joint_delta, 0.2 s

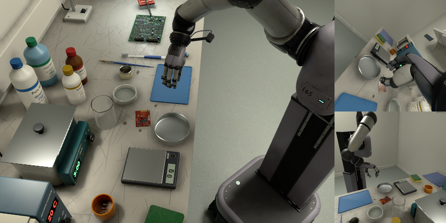R joints 137 0 -63 128 -90 85 31, 346 -326 996, 16 12 -98, 84 51 20, 29, tips 13 19 104, 18 60 105, 3 62 105, -10 61 102. Torso joints 777. Camera 784 201 1671, -39 -51 -77, -79 61 0

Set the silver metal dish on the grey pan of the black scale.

R436556597502555486368493t500507499i500496500m500497500r500500500
